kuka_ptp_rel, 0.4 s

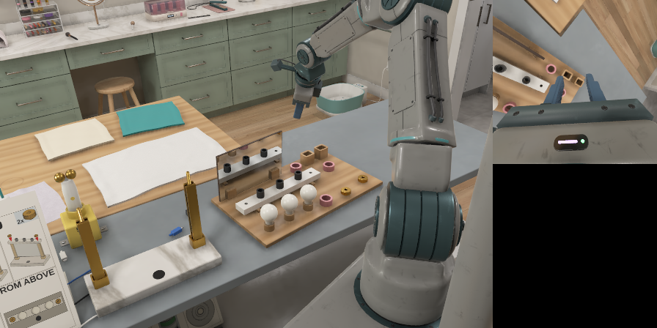R joints 60 39 35 93 -39 30 -39, 595 -374 223, 40 -24 -88, 45 -79 42, 40. Torso joints 601. Camera -158 560 759, 62 -59 -51, -71 -70 -5

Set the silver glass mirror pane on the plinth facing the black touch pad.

PTP_REL {A1 -3.44, A2 5.95, A3 12.22, A4 -9.63, A5 -1.21, A6 24.21, A7 -28.03}
GRIP(38.9)
